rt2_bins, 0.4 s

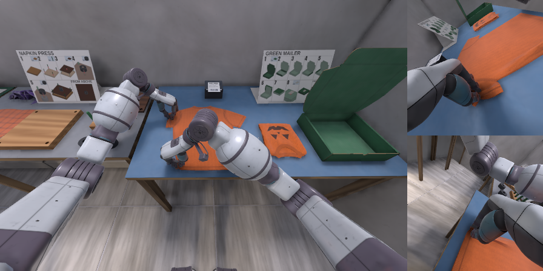R 503 115 820, 0 0 -100, 0 100 0, 0, tips 19 46 153, 25 64 155, 6 62 153. L 812 192 822, 0 0 -100, -18 98 0, 0, tips 22 -47 154, 32 -64 155, 6 -62 155. Base. Head 0 50. Camera 222 0 1351, 64 0 -77, 0 -100 0

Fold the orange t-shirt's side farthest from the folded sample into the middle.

0 127 127 132 131 128 128 255 128 128 128 128 128 128 128 128 128 128 127 136 130 127 124 255 128 128 128 128 128 128 128 128 128 128 128 128 128 128
